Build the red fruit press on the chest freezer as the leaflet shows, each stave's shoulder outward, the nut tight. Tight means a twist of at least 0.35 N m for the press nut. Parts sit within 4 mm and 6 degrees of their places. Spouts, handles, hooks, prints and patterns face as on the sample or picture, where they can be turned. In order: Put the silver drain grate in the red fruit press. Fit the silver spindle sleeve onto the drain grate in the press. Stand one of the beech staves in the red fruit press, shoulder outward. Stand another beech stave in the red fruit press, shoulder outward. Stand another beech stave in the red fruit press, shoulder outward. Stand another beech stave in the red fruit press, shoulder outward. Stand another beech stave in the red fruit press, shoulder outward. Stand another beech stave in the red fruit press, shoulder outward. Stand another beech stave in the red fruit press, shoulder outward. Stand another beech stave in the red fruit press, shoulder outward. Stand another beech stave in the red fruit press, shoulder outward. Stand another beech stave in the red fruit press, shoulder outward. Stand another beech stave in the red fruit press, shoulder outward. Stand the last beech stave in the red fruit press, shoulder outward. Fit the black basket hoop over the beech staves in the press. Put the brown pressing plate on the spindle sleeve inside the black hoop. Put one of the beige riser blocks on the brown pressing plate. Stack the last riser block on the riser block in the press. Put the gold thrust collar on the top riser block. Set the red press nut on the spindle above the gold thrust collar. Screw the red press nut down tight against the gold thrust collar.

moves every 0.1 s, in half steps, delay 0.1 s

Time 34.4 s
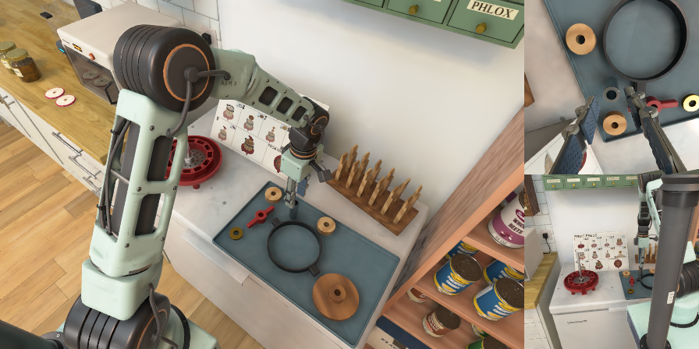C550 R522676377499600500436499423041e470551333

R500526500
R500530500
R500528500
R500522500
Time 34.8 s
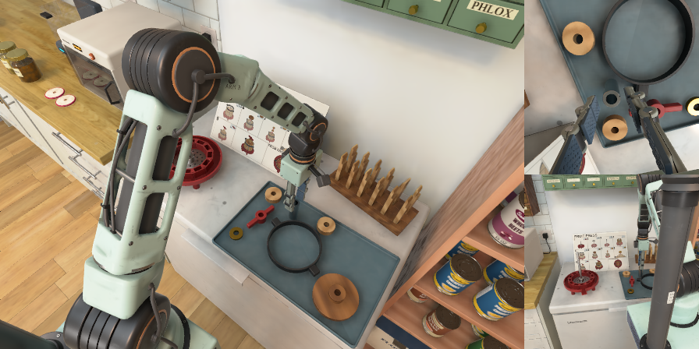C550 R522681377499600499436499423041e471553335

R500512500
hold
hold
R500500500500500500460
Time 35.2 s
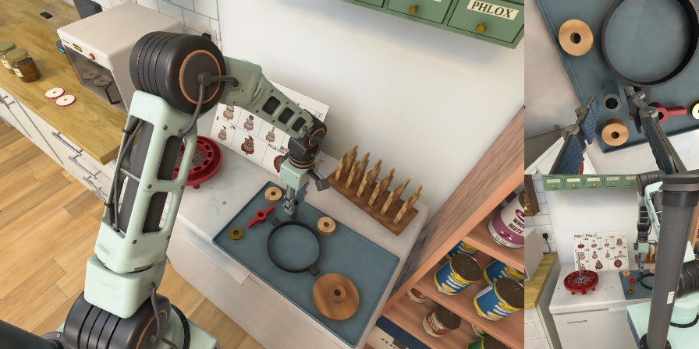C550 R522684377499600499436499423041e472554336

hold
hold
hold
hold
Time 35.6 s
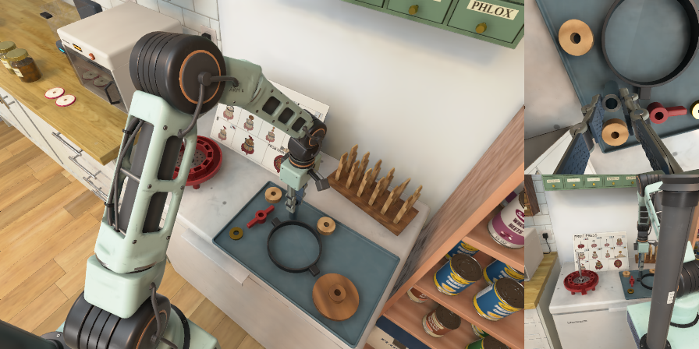C550 R522684377499600499436499423026e472554336

hold
hold
hold
R500486500
R498472502
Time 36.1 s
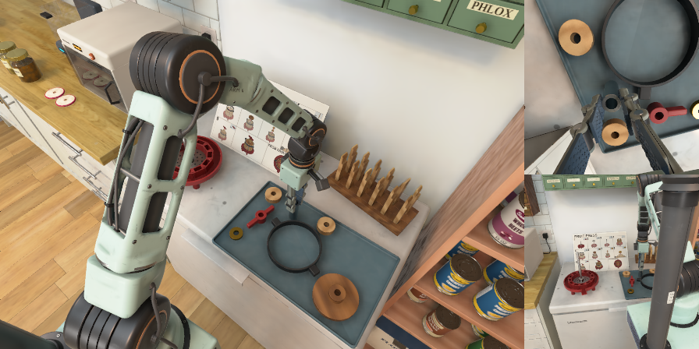C550 R522684377499600499436499423025e472554336

R482460509
R463450521e464480486
R438438534500496500500e450476484
R419434545500494500500
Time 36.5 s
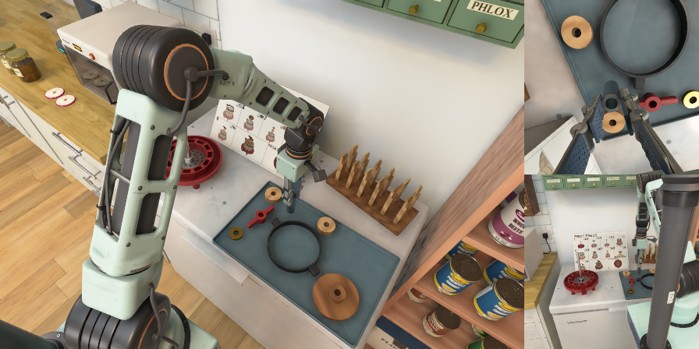C550 R518675379499600500436499423025e468550333

R408430550500494500500
R406432552498492502500
R406434552500492502500
R406434552500492500500
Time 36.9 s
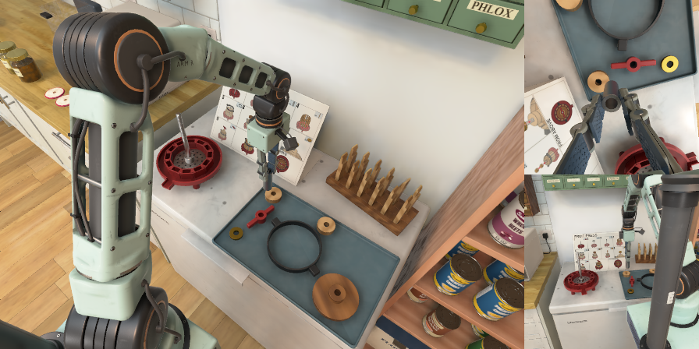C550 R499661390500600499440499420025e457545329

R406434552500492500500
R406434552500492502500
R408436552502492502500e467502501
R408436550502492500500
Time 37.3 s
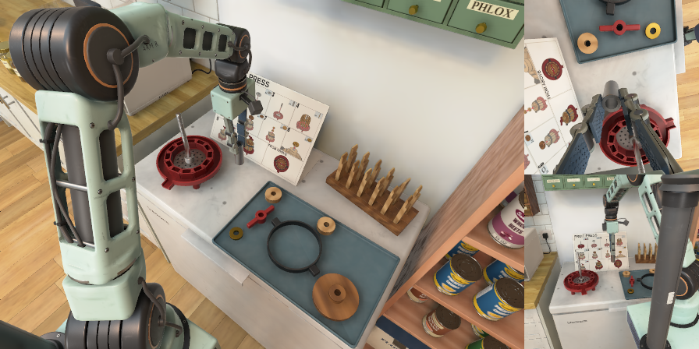C550 R479646402500600499445499416025e449543327

R404434552500492500500
R408436552500492500500
R405436554500492502500
R406438550500492502500
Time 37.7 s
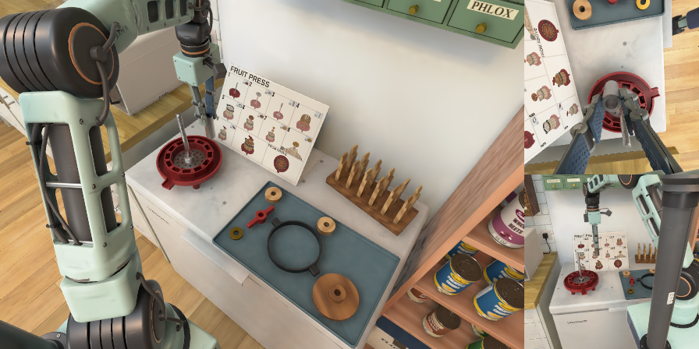C550 R458632413500600499450499413025e443545329

R417452546502494500500
R428466540502496500500
R452486527502496502500
R474504515
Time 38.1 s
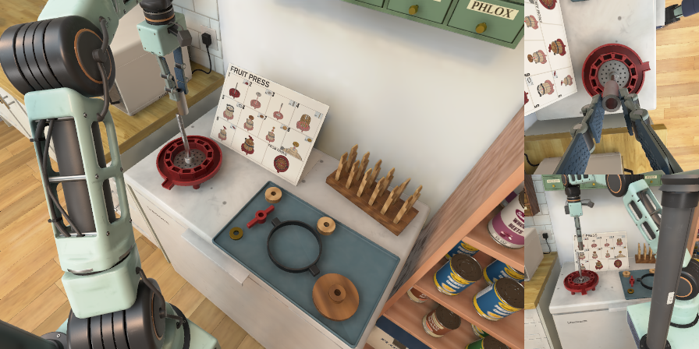C550 R439620425500600499455499411025e437552338

R491506504
R498502502500500500500
hold
hold
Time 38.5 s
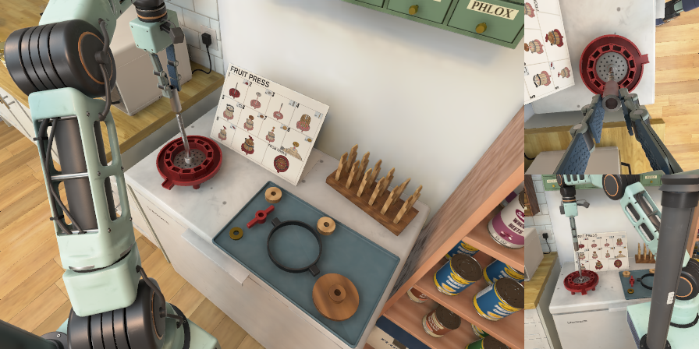C550 R437621426499600499455499411025e437553338

R500510500
R500520500
R500522500
R500520498
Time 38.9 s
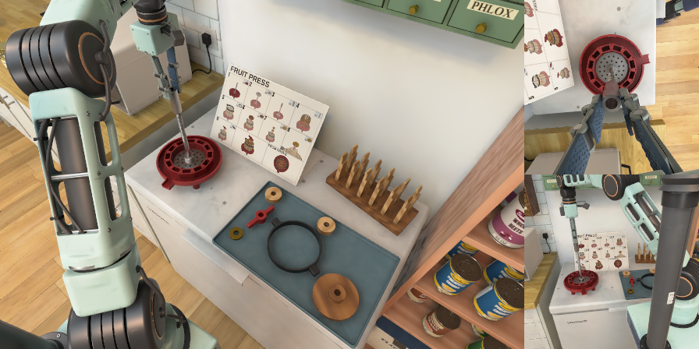C550 R437624426500600499455499411025e437553339

R500530500e490502500
R500546500
R500564500
R500576500
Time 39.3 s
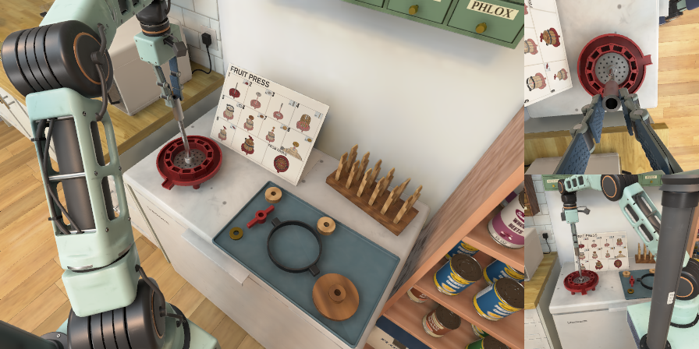C550 R437631426500600499455499411025e435553339

R500582500
R500582500
R500582500
R500582500
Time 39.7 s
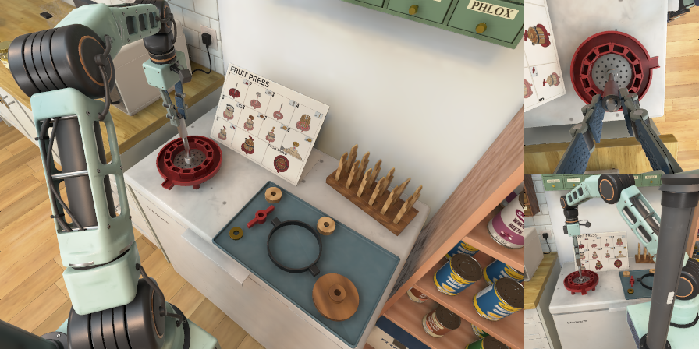C550 R437648426500600499455499411025e434556341

R500576500
R500568498
R500548500e489514512
R500528500
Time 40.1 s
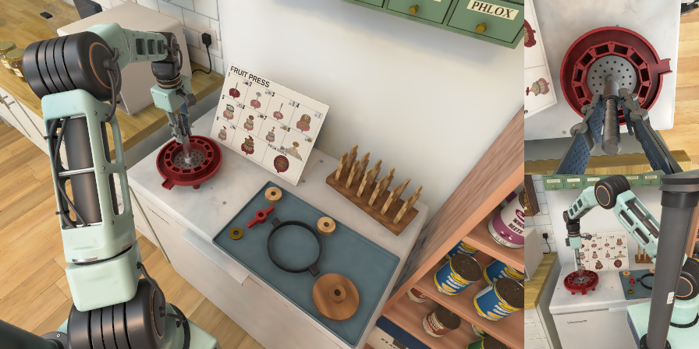C550 R437665426500600499455499411025e434560346

R500512500
hold
hold
hold
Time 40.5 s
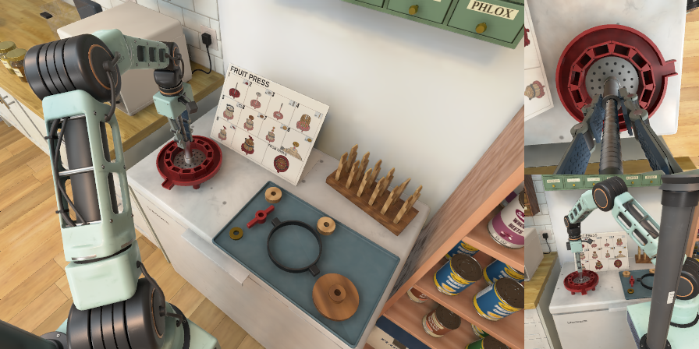C550 R437669426500600499455499411024e433561347

R500500500500500500515
hold
hold
hold
